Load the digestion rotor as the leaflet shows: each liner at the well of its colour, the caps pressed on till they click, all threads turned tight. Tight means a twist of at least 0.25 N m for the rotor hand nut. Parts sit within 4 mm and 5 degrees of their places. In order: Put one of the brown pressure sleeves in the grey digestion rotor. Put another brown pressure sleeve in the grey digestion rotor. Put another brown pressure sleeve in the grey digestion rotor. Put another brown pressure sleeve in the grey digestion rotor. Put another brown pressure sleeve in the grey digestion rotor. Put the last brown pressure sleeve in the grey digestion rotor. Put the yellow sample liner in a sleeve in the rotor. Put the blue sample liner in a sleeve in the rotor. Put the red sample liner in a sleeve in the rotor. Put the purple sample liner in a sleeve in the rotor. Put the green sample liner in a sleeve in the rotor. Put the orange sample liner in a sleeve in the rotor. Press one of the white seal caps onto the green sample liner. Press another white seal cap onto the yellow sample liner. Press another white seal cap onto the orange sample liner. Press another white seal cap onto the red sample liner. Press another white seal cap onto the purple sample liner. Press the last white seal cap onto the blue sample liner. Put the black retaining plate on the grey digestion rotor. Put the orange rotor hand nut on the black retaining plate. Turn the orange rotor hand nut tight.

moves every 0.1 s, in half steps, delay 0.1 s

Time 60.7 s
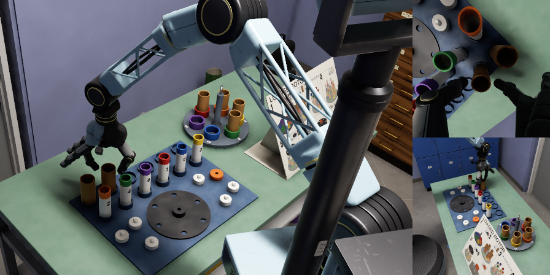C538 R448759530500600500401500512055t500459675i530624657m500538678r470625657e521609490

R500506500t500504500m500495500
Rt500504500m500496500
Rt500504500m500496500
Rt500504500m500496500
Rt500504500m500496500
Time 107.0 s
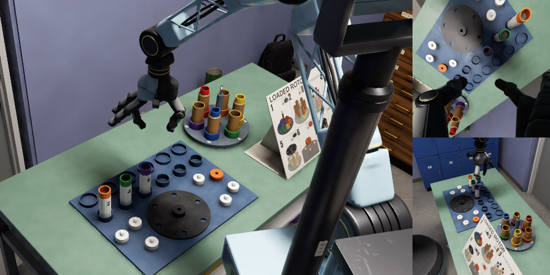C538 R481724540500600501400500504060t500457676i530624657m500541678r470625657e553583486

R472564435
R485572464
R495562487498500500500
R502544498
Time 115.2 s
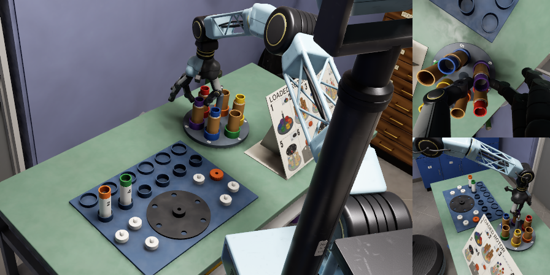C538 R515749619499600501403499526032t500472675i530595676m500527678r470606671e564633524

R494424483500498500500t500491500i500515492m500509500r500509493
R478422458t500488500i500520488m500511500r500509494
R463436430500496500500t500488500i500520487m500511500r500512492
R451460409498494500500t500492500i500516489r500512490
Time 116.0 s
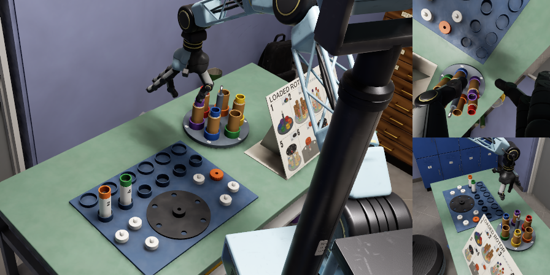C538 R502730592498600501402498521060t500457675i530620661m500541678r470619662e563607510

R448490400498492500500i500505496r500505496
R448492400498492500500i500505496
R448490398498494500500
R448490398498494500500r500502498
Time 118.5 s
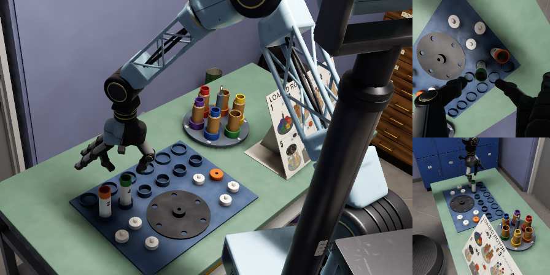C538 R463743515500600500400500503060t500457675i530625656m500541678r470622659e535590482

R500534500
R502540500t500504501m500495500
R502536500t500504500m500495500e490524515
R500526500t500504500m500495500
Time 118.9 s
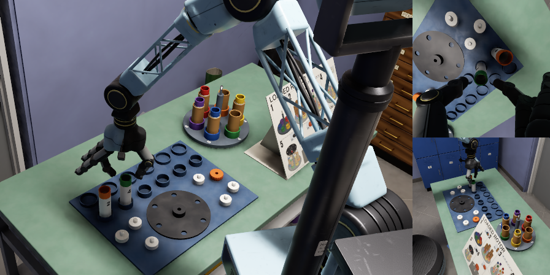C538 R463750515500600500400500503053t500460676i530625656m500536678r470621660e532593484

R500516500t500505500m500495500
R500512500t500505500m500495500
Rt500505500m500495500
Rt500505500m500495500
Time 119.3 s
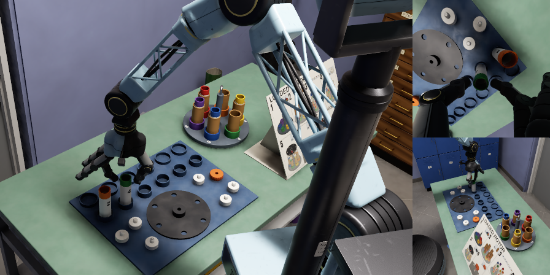C538 R462754515500600500400500503042t500465676i530625656m500531678r470621660e531596486

Rt500505500m500495500
Rt500505500m500495500
Rt500505500m500495500
Rt500501500m500499500
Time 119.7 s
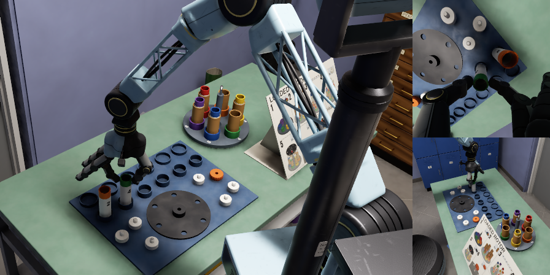C538 R462754515500600500400500503031t500471676i530625656m500525678r470621660e531596486

R502498498t500504499i500498502m500492498r500502498
R502486500t500509497i500493506m500485494r500499501
R500468500t500513496m500478492r500495504
R504438504500498500500i500493506m500480492r500492506
R511418511500496500500t500514496i500492506m500480493r500491506
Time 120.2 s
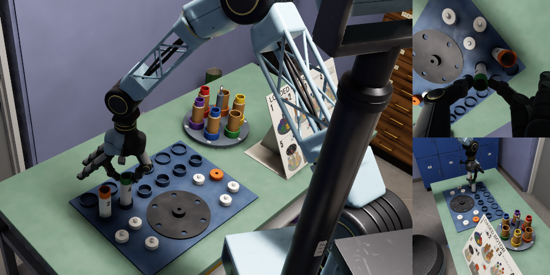C538 R462751515500600501400500503028t500472676i530620661m500523678r470619662e532594485

R529412533500492500500i500492506r500492506
R549422553498486500500i500492506r500492505
R565442571498476500500i500492505r500492505
R575460580498470500500i500492505r500496503
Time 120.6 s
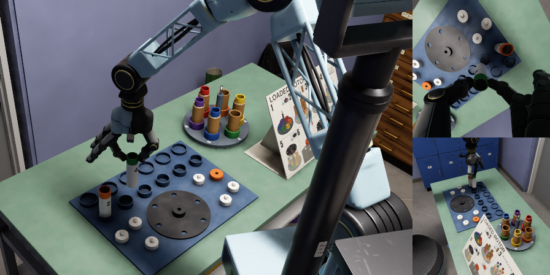C538 R468734521500600501400500497027t500472676i530612667m500523678r470610669e543585483

R576470584500464500500i500495503r500495503
R576474586500462500500i500494503
R576474584500462500500r500502499
R578472584498462500500
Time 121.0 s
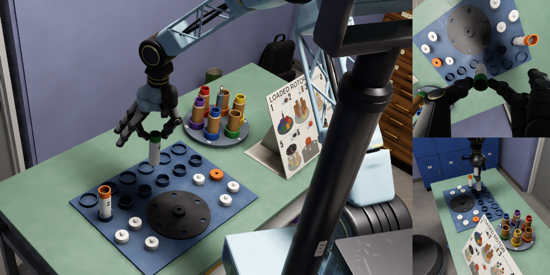C538 R483727539499600501404499472027t500472676i530604672m500523678r470601675e558584489

R578472584500460500500i500495502
R576472586500460500500
R576474584500460500500i500495502
R576474584500462500500
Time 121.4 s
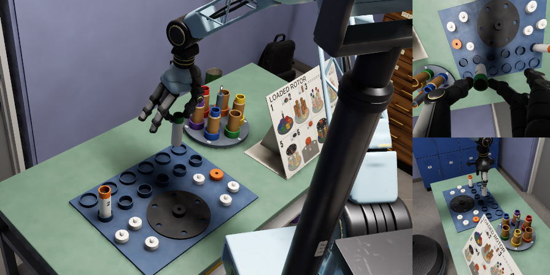C538 R500721556499600500416499445027t500472676i530598675m500523678r470606672e573586495

R576474584500462500500
R576472584500462500500
R576474584500460500500
R576472584500460500500
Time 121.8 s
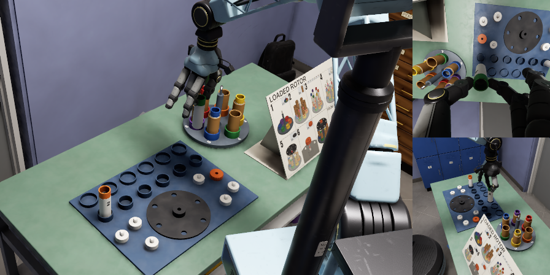C538 R516715574499600499435499424027t500472676i530595676m500523678r470606672e585590501

R576474582500462500500
R574474584502462500500
R576476584502464498500
R576480584500468498500
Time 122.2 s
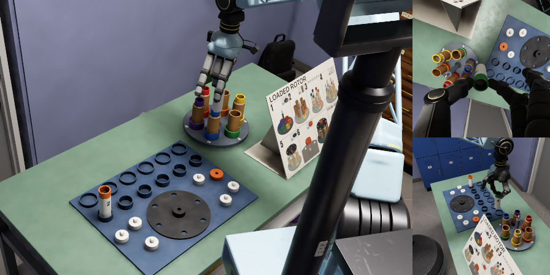C538 R531710592499600499460498408027t500472676i530595676m500523678r470606672e595597507

R571506577500476500500
R562536568500484500500e529558537
R538558542
R514564517502498500500
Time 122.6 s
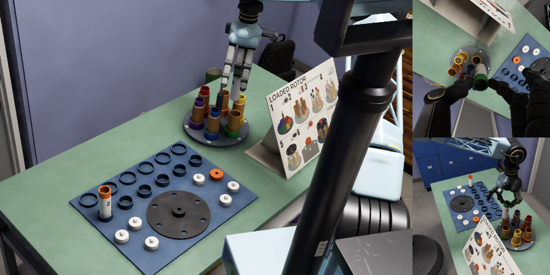C538 R546711608499600498478498402027t500472676i530595676m500523678r470606672e602607514

R500552502
R498534498
R500520498
R502514498
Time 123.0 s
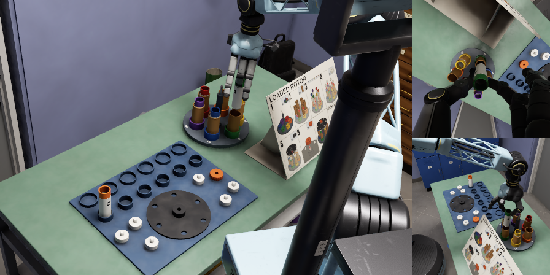C538 R548721611499600499479499402027t500472676i530595676m500523678r470606672e603613517

hold
hold
hold
hold
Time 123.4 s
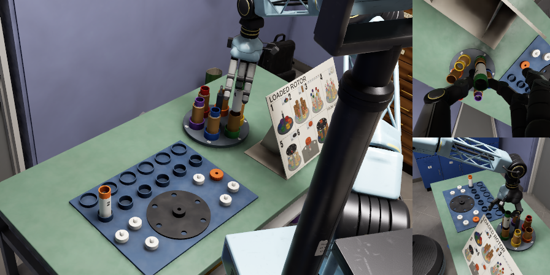C538 R548723611499600499479499402027t500472676i530595676m500523678r470606672e603613518

R500508498502500500500
R500516498504500500500
R502522498
R500522498
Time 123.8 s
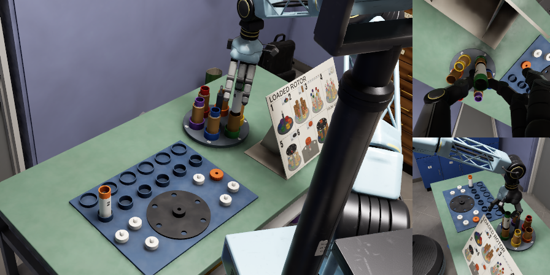C538 R548725611499600500479500402027t500472676i530595676m500523678r470606672e603613517

R500524498
R500524500
R500534500
R500548500
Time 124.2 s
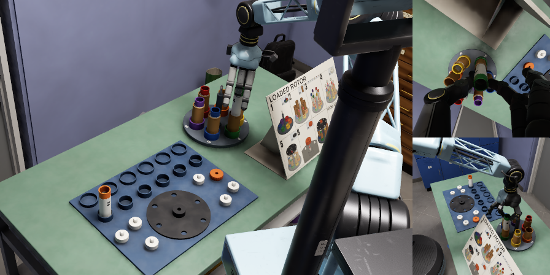C538 R549730611499600501479500402027t500472676i530595676m500523678r470606672e603615519

R500568498
R500576498502500500500
R500566500
R500546500
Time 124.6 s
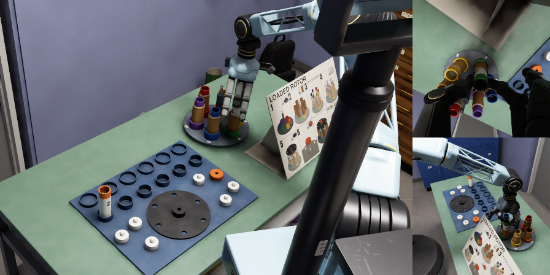C538 R549743610499600501479500402027t500472676i530595676m500523678r470606672e602621522

R500528500
R500518498
hold
R500508498
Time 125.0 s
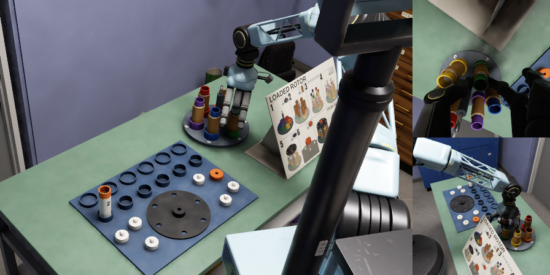C538 R549750611499600501479501402027t500472676i530595676m500523678r470606672e602625523

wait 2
Rt500507498m500490497r500501499
Rt500501500m500499500r500501500
R500506498t500499500m500501500
R500504498t500499500
R500490500t500499500r500501499
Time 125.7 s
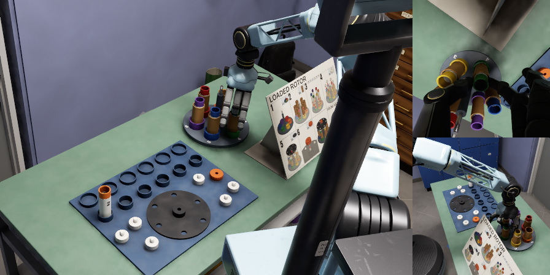C538 R549750611499600502479501402030t500472676i530595676m500525678r470605672e602625523

R498470500t500499500m500501500
R496444496t500495500i500502499m500505500r500501500
R489426487t500490500i500515492m500511500r500509494
R471424467500504500500t500488500i500517491m500513500r500513490e499448474
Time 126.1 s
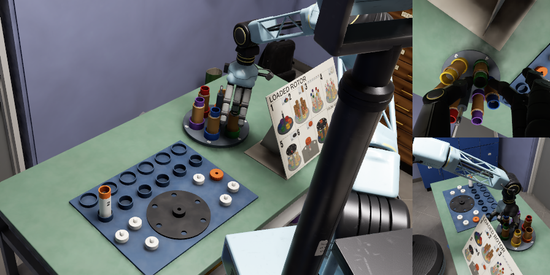C538 R548745610499600501479501402033t500470676i530595676m500526678r470606671e602622522

R449436445500506502500t500488500i500516490m500512500r500514489e491444471
R435460429500508502500t500493500i500516489
R427478422500510502500t500497500i500513490r500507494
R424490418498514502500i500510492
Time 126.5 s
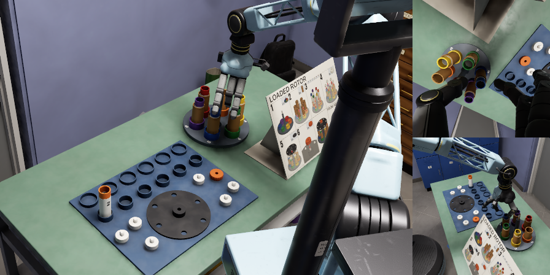C538 R539732600498600502475502403059t500458676i530614665m500540678r470620661e600609515

R426492418498516502500r500503498
R426492418500516504500i500504496
R426494418500516504500
R426494418500516504500
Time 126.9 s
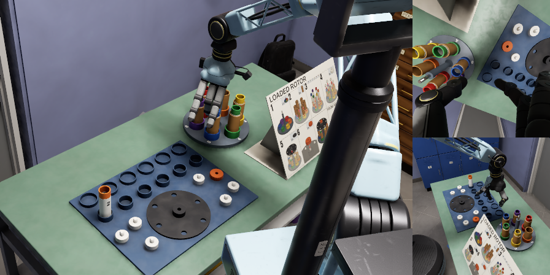C538 R523730583497600503464501407060t500457676i530621661m500541678r470625657e592600509

R426492418500516504500i500503497r500501499
R426492418500516502500i500503497r500502498
R426492418500516502500
R424494418502516504500i500503497
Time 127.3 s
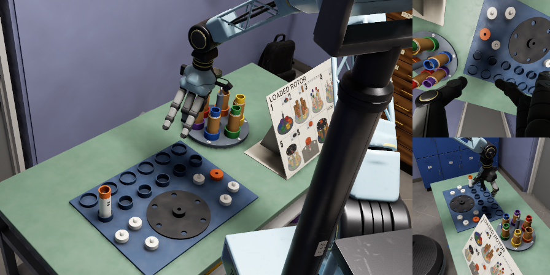C538 R508729565495600504453501412060t500457676i530621661m500541678r470623659e583592502

R426492418502516504500
R426490418502516502500r500503497
R426492418500516502500i500503497
R424494418500516502500
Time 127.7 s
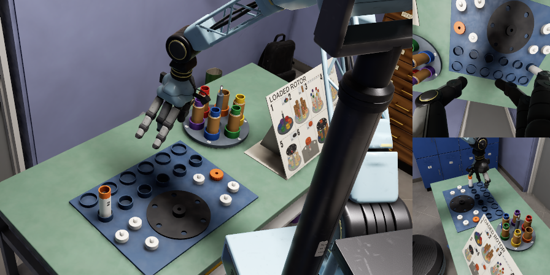C538 R492727548493600506443501418060t500457676i530619662m500541678r470623659e571585495

R426494418502516504500i500503497
R426492418502516504500i500506494
R426492418502516502500
R424492418502516502500
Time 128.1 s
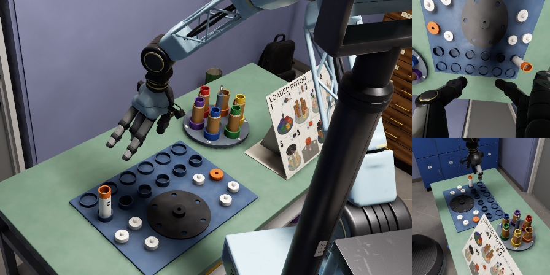C538 R476726531492599508433500426060t500457676i530618663m500541678r470622659e560581486

R424494418502514502500
R426498418502512502500e447498467
R429506421502510502500
R438532432500508500500
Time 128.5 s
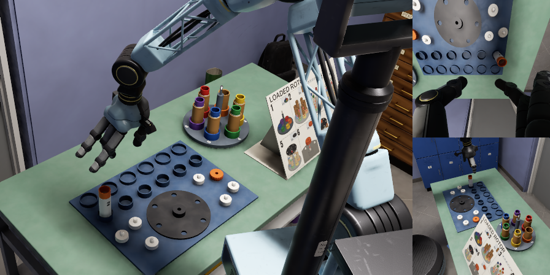C538 R460725513491599510425500433060t500457676i530619662m500541678r470622659e547579478

R449558447500506500500
R469570469
R489562489
R502544498
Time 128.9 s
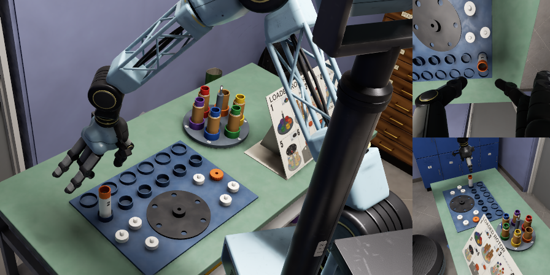C538 R449735502492599511422501437060t500457676i530619662m500541678r470622659e534584475

R504530500
R500518500
R500510500
R502504500
